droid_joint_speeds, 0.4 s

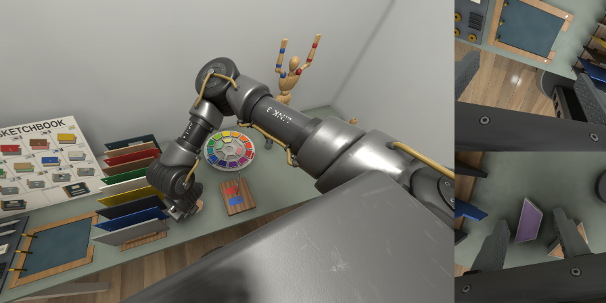R joints 89 -10 -121 115 -63 -28 2, 366 23 25, 22 12 -97, 50 -87 0, 51. L joints -29 136 22 111 -60 31 140, 456 439 310, 0 0 -100, 0 -100 0, 110. Torso joints 691. Base. Head -25 53. Camera 118 -31 639, 54 -25 -80, -42 -91 0

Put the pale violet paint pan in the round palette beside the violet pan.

[0.00, 0.00, 0.00, 0.00, 0.01, 0.00, -0.01, 0.83, 0.00, 0.00, 0.00, 0.00, 0.00, 0.00, 0.00, 0.00, -0.001, 0.000, 0.000, 0.000, 0.00, 0.00]
